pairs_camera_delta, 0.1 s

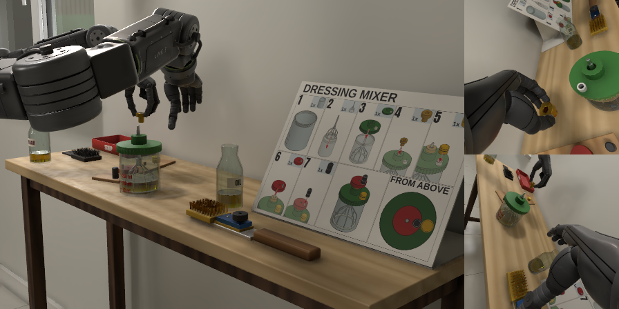R -104 -64 1178, 0 95 30, 5 -30 95, 81, tips 13 -25 94, 17 104 95, 3 104 96, -11 105 93, -24 99 76. L -221 -104 1537, 0 98 22, -97 -5 23, 18, tips 13 -22 104, 20 -53 105, 5 -53 105, -9 -36 47, -18 -35 42. Base. Camera 394, 1 -98 -21

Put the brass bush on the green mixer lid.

R: position x=+0 y=+0 z=+0 index index_x=+0 index_y=+0 index_z=+0 ring ring_x=+0 ring_y=+0 ring_z=+0 little little_x=+0 little_y=+1 little_z=-1 | L: position x=+5 y=-17 z=-61 rotation rx=-0.5 ry=+2.4 rz=+0.6 grip=-15 thumb thumb_x=+1 thumb_y=-17 thumb_z=-6 index index_x=-1 index_y=+9 index_z=-3 middle middle_x=+0 middle_y=+9 middle_z=-4 ring ring_x=+0 ring_y=+0 ring_z=+0 little little_x=+0 little_y=+0 little_z=+0 | base forward=+0 left=+0 turn_left=+0.0
